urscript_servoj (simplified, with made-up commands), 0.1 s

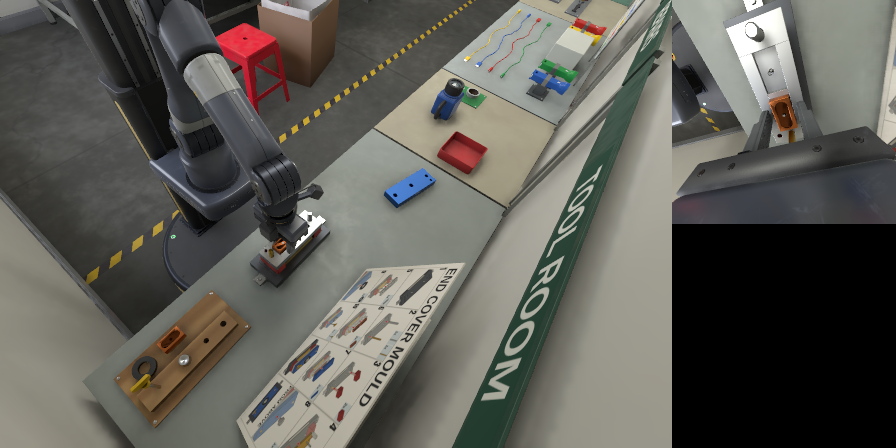R joints 13 21 92 0 67 -102, 450 -86 78, 0 0 -100, 100 -1 0, 38. Torso joints 356. Base. Camera 711 -314 721, -26 46 -85, 78 62 9
servoj([0.2198, 0.3656, 1.6118, 0.0038, 1.1657, -1.7858])
rq_move(167)
set_torso([0.356])
set_base([0.000, 0.000, 0.0000])

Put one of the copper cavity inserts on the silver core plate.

servoj([0.2201, 0.3596, 1.6058, 0.0033, 1.1787, -1.7856])
set_base([0.000, 0.000, 0.0002])
